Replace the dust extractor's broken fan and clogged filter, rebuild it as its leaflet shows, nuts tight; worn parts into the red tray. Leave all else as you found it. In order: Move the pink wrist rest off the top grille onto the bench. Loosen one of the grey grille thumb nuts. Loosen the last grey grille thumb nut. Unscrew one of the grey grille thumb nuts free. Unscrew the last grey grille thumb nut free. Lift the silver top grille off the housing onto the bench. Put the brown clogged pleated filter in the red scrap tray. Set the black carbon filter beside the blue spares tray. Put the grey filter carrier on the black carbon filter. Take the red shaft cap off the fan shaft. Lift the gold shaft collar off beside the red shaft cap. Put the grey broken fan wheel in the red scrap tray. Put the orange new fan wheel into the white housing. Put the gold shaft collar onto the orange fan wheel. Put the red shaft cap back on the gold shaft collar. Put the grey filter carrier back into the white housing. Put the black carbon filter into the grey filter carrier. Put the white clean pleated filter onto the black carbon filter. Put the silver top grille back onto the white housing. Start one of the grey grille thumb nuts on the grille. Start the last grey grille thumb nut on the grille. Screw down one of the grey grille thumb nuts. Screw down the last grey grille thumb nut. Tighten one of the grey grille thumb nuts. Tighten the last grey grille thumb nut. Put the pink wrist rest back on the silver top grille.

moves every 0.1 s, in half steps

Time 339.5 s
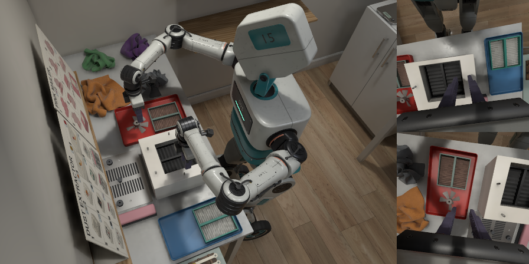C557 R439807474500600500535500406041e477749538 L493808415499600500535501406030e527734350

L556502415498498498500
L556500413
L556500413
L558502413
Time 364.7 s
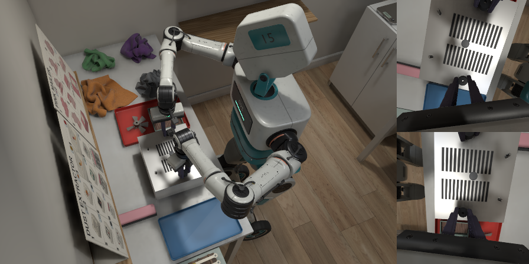C557 R472815458500600500401500483027e476747533 L490815410500600500580500561026e530733347

R498500498500612500500 L500500498500610500500
R498500498500612500500 L500500498500610500500
R498500498500612500500 L500500498500612500500e499510496
R498500498500610500500 L500500498500612500500
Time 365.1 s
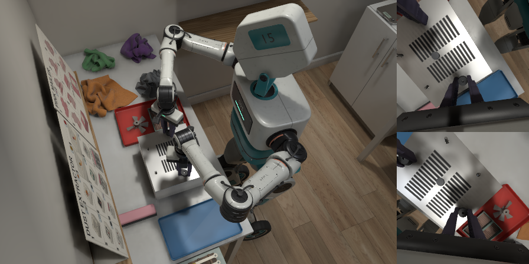C557 R472815458500600501423500564027e476745533 L490815410500600500598500479026e529737346

R498500498500610500500 L500500498500612500500
R498500498500612500500 L498500498500610500500
R498500498500612502500 L498500498500610500500e500508498
R498500498500612502500e503486496 L498500498500612500500
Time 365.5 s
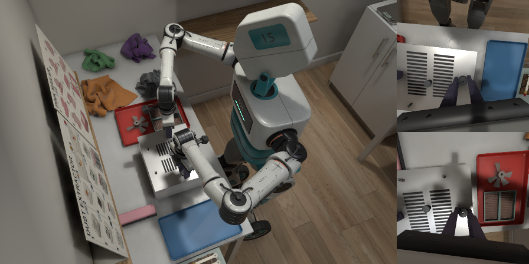C557 R472815458500600500498500600027e476743533 L490815410500600500548500412026e529740345

R498500498500612500500 L498500498500612500500
R498500498500612500500 L498500498500610500500
R498500500500610500500 L498500498500610500500
R498500500500602500510 L498500498500604500511e500506498
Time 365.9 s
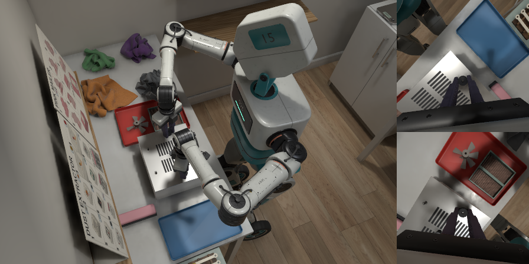C557 R472816458500600500575500567027e477741533 L490815410500600500465500406026e528743345

R498500500500564500500 L498500498500564500500
R498500500500522500500 L498500498500522500500
hold
hold
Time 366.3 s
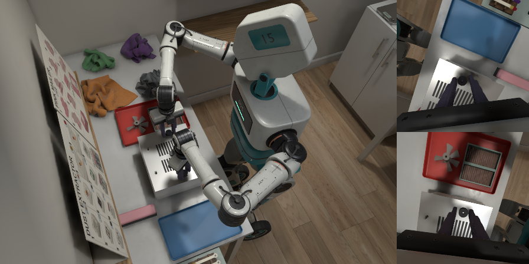C557 R472816458500600500590500543037e477740533 L490815409500600500439500420037e529743345

hold
R500500500500450500500e500498498 L502500502500450500500
R500500500500400500500 L502500502500400500500
R500500500500386500500 L500500500500384500500
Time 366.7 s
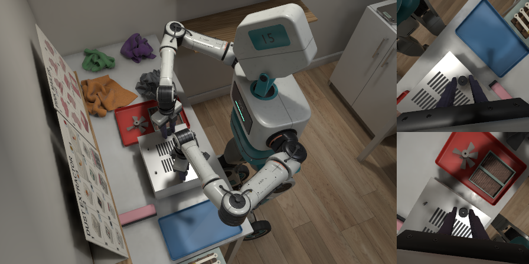C557 R472815458500600500560500580037e477740532 L490815409500600500484500401037e529742345

R500500500500386500500 L500500500500384500500e502486502
R500500500500384500500 L500500500500384500500
R500500500500384500500 L500500500500384500500
R500500500500384500500 L500500502500386500500e502486502
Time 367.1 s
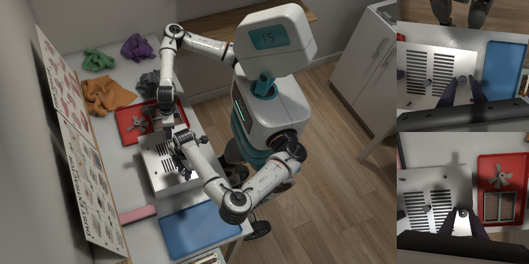C557 R472815458500600501475499597037e476744532 L490815409500600500567500426037e529740345

R500500500500384500500 L500500500500386500500
R500500500498384500500e500506502 L500500500500384500500
R500502500498384500500 L500500500500384500500
R500500500500384500500 L500500500500384500500e503478506
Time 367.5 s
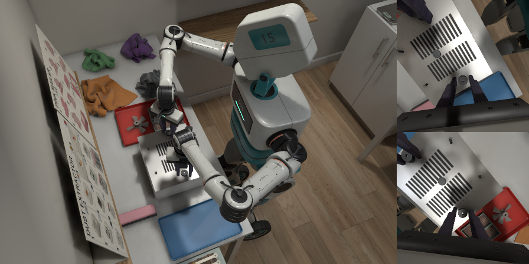C557 R472816458500600500409500541037e476745533 L490815409500600500600500506037e529737346

R500500500500386500500 L500500500500384500500
R500500500500386500500 L500498500500384500500
R500500500500384500500 L500500500500384500500
R500500500500384500500e500502500 L500500500500386500500
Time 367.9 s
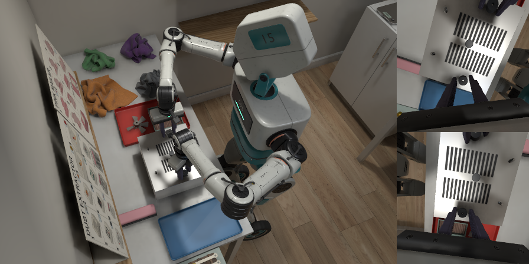C557 R472815458500600500411500454037e476748533 L490815409500600500557500582037e530733347

R500500500500384500500 L500500500500386500500e503478508
R502500500500384500500 L500500502500384500500
R500500500500384500500 L500500502498384500500
R500500500500386500500 L500500500498384500500
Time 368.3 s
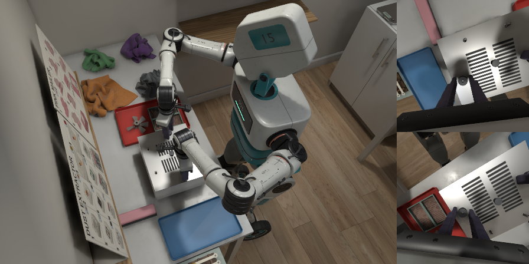C557 R472816458500600500480500402037e476749533 L490815410500600500472500596037e530729349

R500500500500386500500 L500500500500384500500e505476509
R500500500500384500500 L500500500500386500500
R500500500500392500463 L500500500500394500463
R500502500500434500500 L500500500500434500500
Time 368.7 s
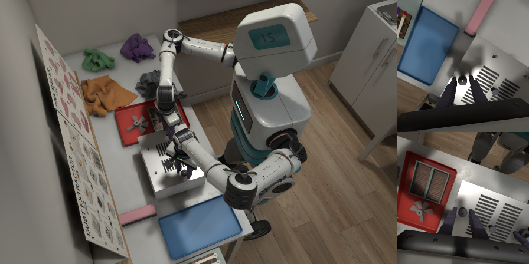C557 R472816458500600500557500418037e475751533 L490816410500600500411500546036e531724351

R500500500502478500500 L502500498500478500500
L500498500
hold
hold
R500500500500508500500e500492498 L500498500500508500500
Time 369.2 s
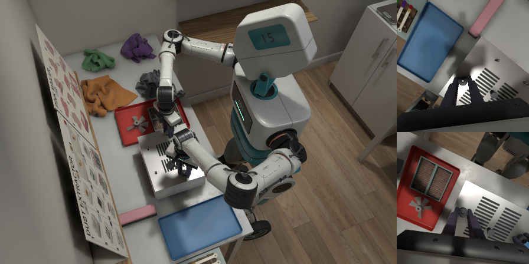C557 R472816458500600500561500421026e475751533 L490816409500600500409500542027e531724351

R500500500500550500500e502488502 L500498500500550500500
R500500500500594500500 L500500500500594500500
R500500500500612500500 L500500500500612500500e497518492
R500500500500616500500 L500500500500616500500
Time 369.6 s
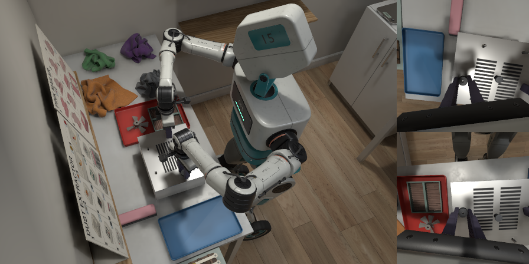C557 R472816458500600500505500400026e476749533 L490816410500600500449500586027e531727350

R500500498500616500500 L500500500500616500500
R500500498500616500500 L500500500500614500500
R500500498500616500500 L500500500500616500500e499516492
R500500498500616500500 L500500500500616500500
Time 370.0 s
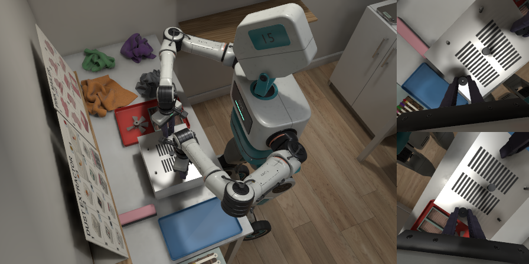C557 R472816458500600500425500434026e476748533 L490816410500600500535500594027e530731348

R500500498500614500500 L500500500502616500500
R500500498500614500500e501486496 L500500500502616500500e499514496
R500500498500616500500 L500500500500616500500
R498500498500616500500 L500500498500616500500
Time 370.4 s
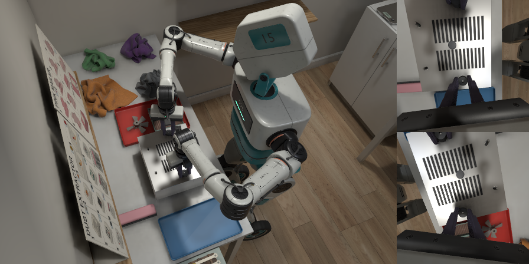C557 R472816458500600500401500516026e476746533 L490816410500600500595500531027e529735347

R498500498500616500500 L500500498500614500500
R498500498500616500500 L500500498500614500500e498512498
R498500498500616500500 L500500498500616500500
R498500498500616500500e503484496 L500500498500616500500
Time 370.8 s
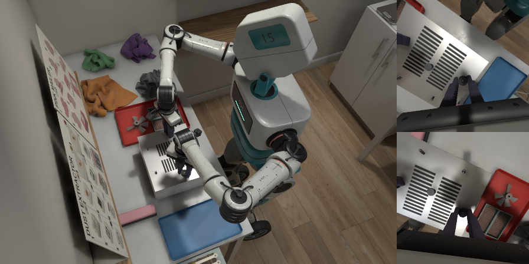C557 R472816458500600500451500587026e476745533 L490816410500600500584500445027e529739346

R498500498500616500500 L500500498500616500500
R498500498502616500500 L500500500500616500500e498510498
R498500500502616500500 L500500500500616500500
R498500500500616502500 L500500500500616500500
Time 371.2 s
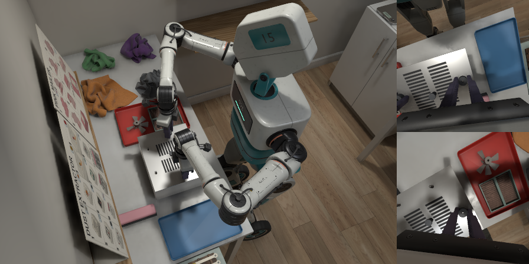C557 R472816458500600500538500593026e477742533 L490816410500600500510500400027e529742345

R498500500500616500500 L500500500500616500500e498506502
R498500500500608500511 L500500500500608500510
R498500500502566500500 L500500500500566500500
R498498500502522500500
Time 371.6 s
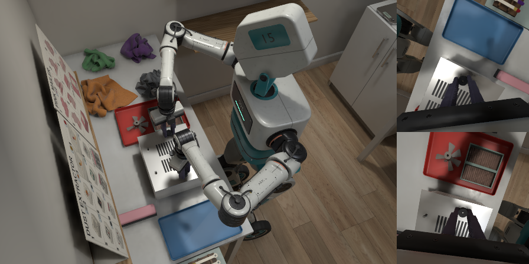C557 R472816458500600500590500544026e477740532 L490816410500600500441500419027e529743345

hold
R500500500 L500500500500500500500
hold
hold
hold
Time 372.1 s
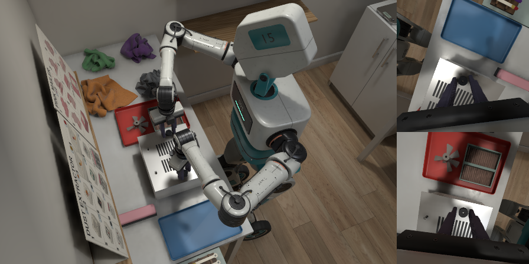C557 R472816458500600501590500543037e477740532 L490816410500600500440500420037e529743345

R500500500500450500500 L500500500500450500500
R500500500500400500500 L500500500500400500500
R500502500500386500500e499508504 L500500500500386498500e502486502
R502500500500384500500 L500500500500386498500
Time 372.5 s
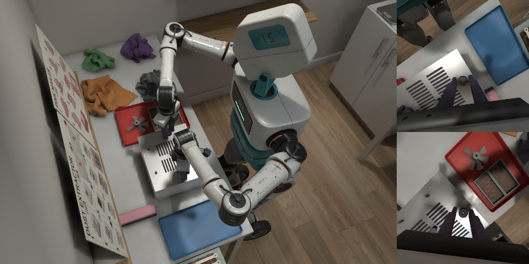C557 R472816458500600500541500591037e477742532 L490816409500600500507500400037e529742345

R502498500500384500500 L500498500500384500500
R500500500500384500500 L500500500500384500500
R498502500500384500500 L500500500500384500500e501484504
R500500502500386500500 L500500500500384500500
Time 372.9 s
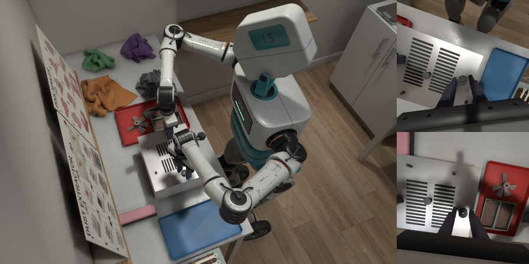C557 R472816458499600501454499589037e476744533 L490816409500600500582500443037e529739346

R500500500500386500500e500502502 L500500500500386500500
R500500500500384500500 L500500500500386500500
R500500500500384498500 L500498500500384500500
R500500500500384498500 L500500500500384500500e501480508
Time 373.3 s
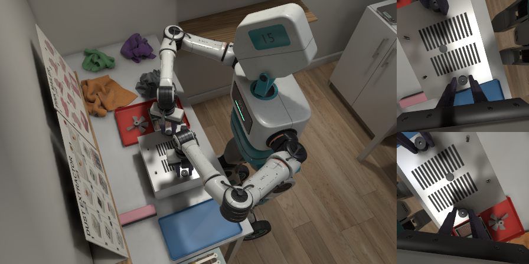C557 R472816458500600500402500520037e476746533 L490816409500600500596500528037e529736346

R500500500500384500500 L500500500500384500500
R500500500500384500500 L500500500500384500500
R500500500500386500500 L500500500500384500500
R500500500500386500500e500502500 L500500500500384500500e503478508
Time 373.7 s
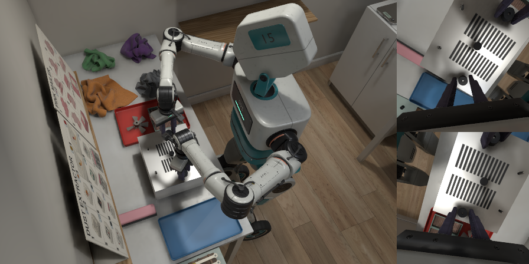C557 R472816458500600500423500436037e476748533 L490816409500600500538500593037e530733347

R500500500500384500500 L500500500500386500500
R500500500500384500500 L500498500500386500500
R500502500500384500500 L500500500500384500500
R500500500500384500500 L500500500500384500500e502476512
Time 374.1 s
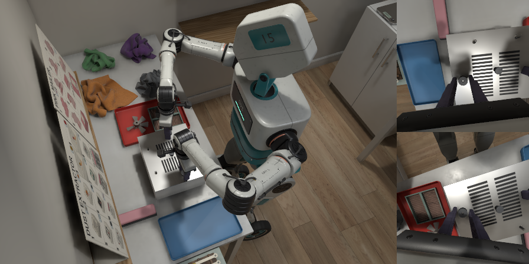C557 R472816458500600500502500400037e476750533 L490816409500600500452500587037e531728349

R500498500500384500500 L500500500500384500500
R500500500500392500463 L500500500500392500463
R500502500500434500500e500496498 L500500502500434498500
L500500500
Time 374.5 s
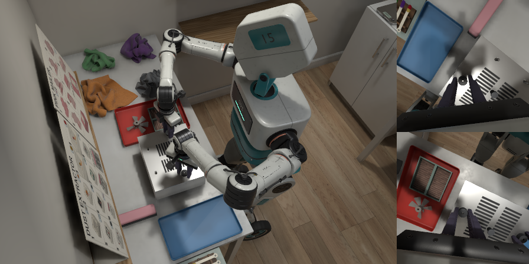C557 R472816458500600500561500421025e476751533 L490816410500600500409500542027e531724351

hold
hold
hold
R500498500500508500500 L500500500500508500500
R500500500502550500500 L500500500500550502500
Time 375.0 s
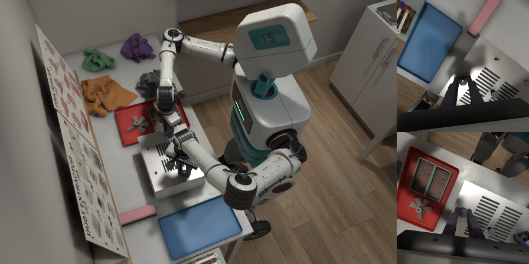C557 R472816458500600500554500416025e476750533 L490816410500600500413500549026e531724351

R500500500500594500500 L500500500500594502500
R500500500500612500500 L500500500500612500500e497516492
R500500500500614500500 L500500500500614500500
R500500498500614500500 L500500500500616500500
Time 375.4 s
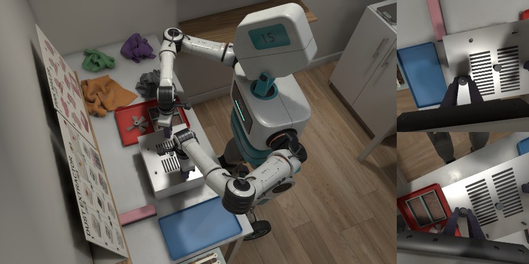C557 R472816458500600500472500404025e476749533 L490816410500600500480500598026e530728349

R500500498500616500500 L500500500500616500500
R500500498500616500500e500488498 L500500500500616500500e499516494
R500500498500616500500 L500500500502616500500
R500500498500616500500 L500500500502616500500
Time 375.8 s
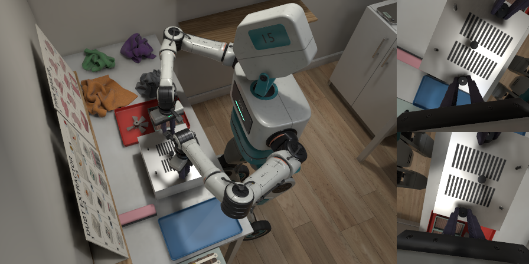C557 R472816458500600500408500462025e476748533 L490816410500600500564500577026e530733347

R500500498500616500500 L500500500500614500500e499512496
R500500498500616500500 L500500500500614500500
R498500498500616500500 L500500500500616500500
R498500498500616500500e502486500 L500500500500616500500
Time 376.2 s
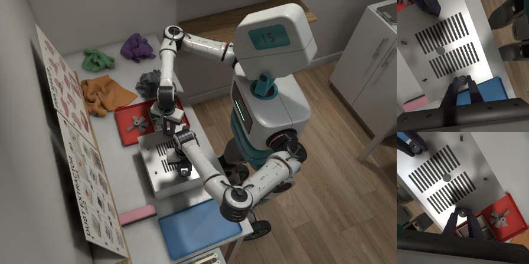C557 R472816458500600500412500548025e476747533 L490816410500600500600500498026e529736346

R498500498500616500500 L500500500500616500500
R498500498500616500500 L500500500500616500500e498510498
R498500498500616500500 L500500500500616500500
R498500498500616500500 L500500500500616500500
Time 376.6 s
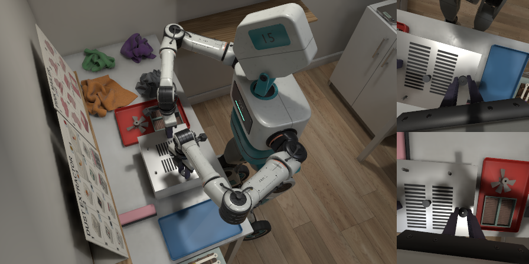C557 R472816458500600500483500599025e476744533 L490816410500600500561500421026e529740346

R498498498500616500500 L500500500500616500500
R498498498500616500500 L500500500500616500500e498510500
R498498500500616500500 L500500500500616500500
R498498500500614500500e504480499 L500500500500616500500
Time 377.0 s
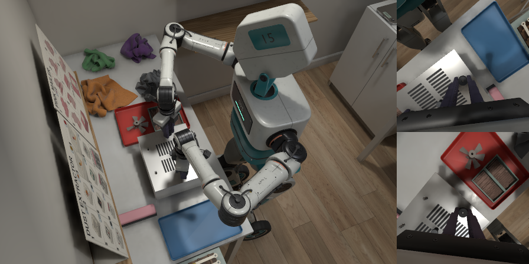C557 R472816458500600500566500575025e477742533 L490816410500600500476500403026e529743345

R498498500500606500512 L500500500500606500511
R498498500500566500500 L500500500500566500500
R498498500500522500500
hold
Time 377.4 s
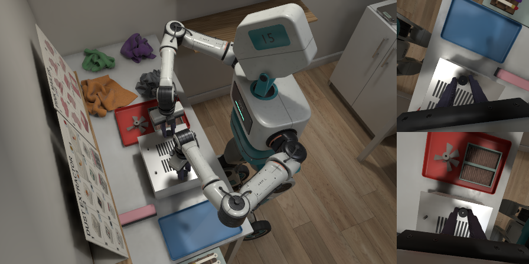C557 R472816458500600500590500543037e477740532 L490816410500600500440500420037e528744345

hold
R500502500500500500500
hold
hold
R502500500
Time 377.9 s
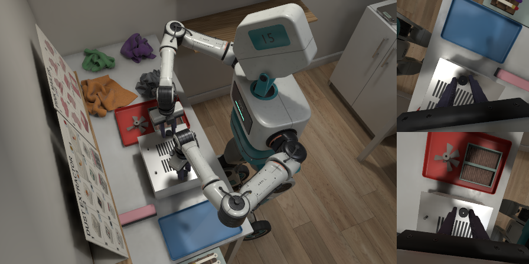C557 R472816458500600500590500543037e477740532 L490816410500600500440500420037e528744345

hold
hold
R500500500500452500500 L500500500500454500500e502488500
R500500500500404500500 L500500500500406500500
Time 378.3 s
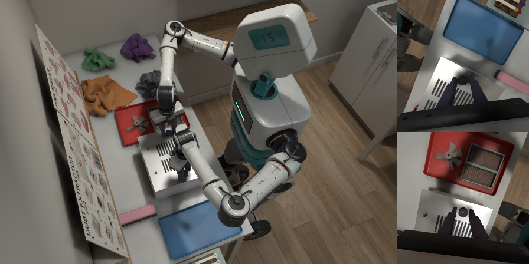C557 R472816458500600500583500556037e477740532 L490816410500600500453500412037e529743345

R500500502500390500500 L500500500500390500500
R500500500500390500500 L500500500500388498500e502486502
R500500500500390500500 L500500500500388500500
R500500500500388500500 L500498500500390500500
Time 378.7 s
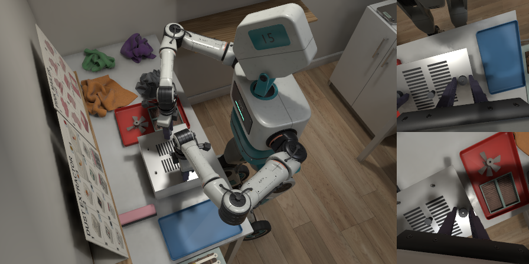C557 R472816458500600501512499599037e476743533 L490816409500600500536500407037e529740345

R500500500500388500500 L502500500500390500500
R498500500500390500500e500504502 L500500500500388500500e502486502
R500500500498390500500 L500500500500388500500
R500500500498388500500 L500500500500388500500
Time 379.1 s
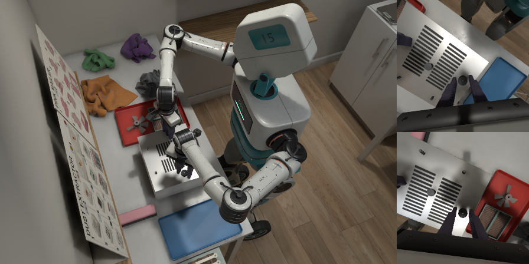C557 R472816458500600500433500574037e476745533 L490816409500600500594500466037e529738346

R500500500500388500500 L500500500500390500500e501486504
R500500500500390500500 L498498500500390500500
R500500500500390500500 L500500500500388500500
R500500500500388500500e500504500 L500500500500388500500e503482505
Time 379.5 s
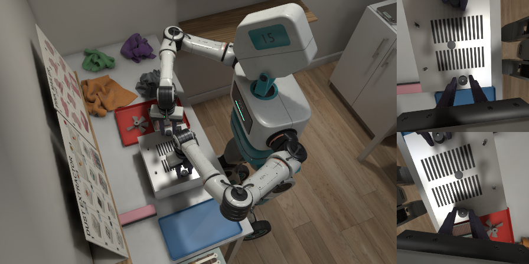C557 R472816458500600500400500497037e476747533 L490816410500600500587500549037e529735347

R500500500500388500500 L500500500500390500500
R500500500500388500500 L500500500500390500500
R500500500500390500500 L500500500500388500500e503480506
R500500500500390500500 L500500500500388500500
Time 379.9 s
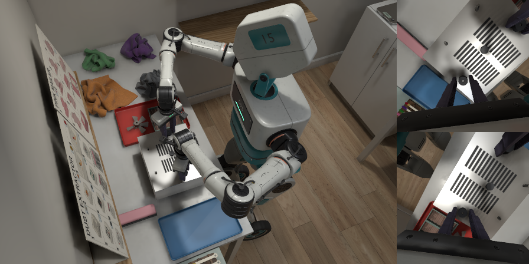C557 R472816458500600500437500422037e476749533 L490816409500600500519500598037e530731348

R500500500500388500500 L500500500500390500500
R500500500500388500500e500500500 L500500500498390500500
R500500500500390500500 L500500500498388500500
R500500500500390500500 L500500500500388500500e505476511
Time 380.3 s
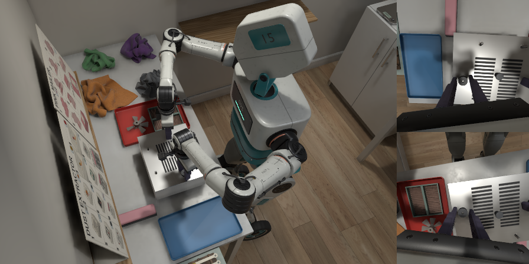C557 R472816458500600500518500402037e476750533 L490816409500600500438500578037e530727350

R500500500500388500500 L500498500500390500500
R500500500500396500463 L500498500500398500463
R500502500502436500500 L500500500500436500500
hold
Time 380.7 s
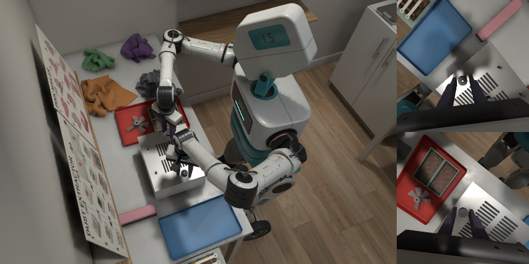C557 R472816458500600500578500437037e475751533 L490816410500600500402500520037e531723352

R500500500500498500500
L500500500500500500500
hold
R500498500500508500500 L500500500500508500500
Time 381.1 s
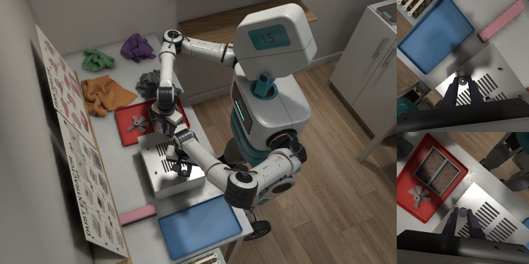C557 R472816458500600501578500438026e475751533 L490816409500600500402500519027e531723352

R500498500500546500500 L500500500500546500500
R500498500500588500500 L500500500500588500500
R500498500500606500500e502488502 L500500500500606500500e495518491
R500498500500608500500 L500500500500608500500
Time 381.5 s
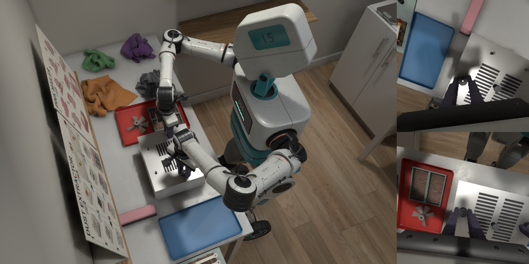C557 R472816458500600500533500405026e475750533 L490816409500600500427500569027e531726350

R500498500500608500500 L500500500500608500500
R500498498500608500500 L500500500500608500500
R500498498500608500500 L500500500500608500500e499514494
R500498498500608500500 L500500500500608500500
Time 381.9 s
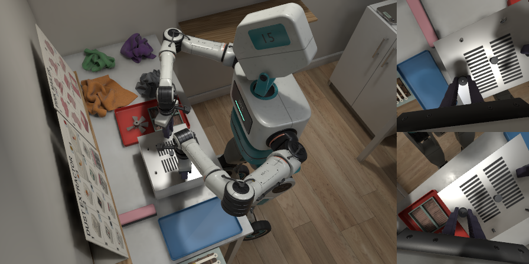C557 R472816458500600500452500412026e476750533 L490816410500600500502500600027e530730348

R500498498500608500500e502486500 L500500500500608500500
R500498498500608500500 L500500500502608500500
R500498498500608500500 L500500500502608500500e499514494
R500498498500608500500 L500500500500608500500
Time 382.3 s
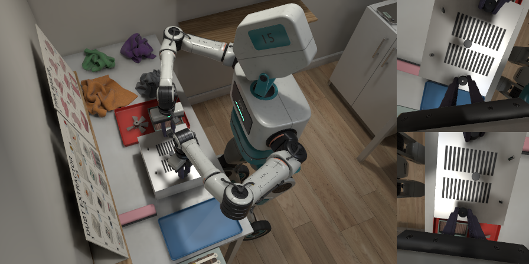C557 R472816458500600500403500477026e476747533 L490816410500600500576500565027e529734347

R500498498502608500500 L500500500500608500500
R498498498500608500500 L500500498500608500500
R498498498500608500500 L500500498500608500500e501512496
R498498498500608500500 L500500498500608500500
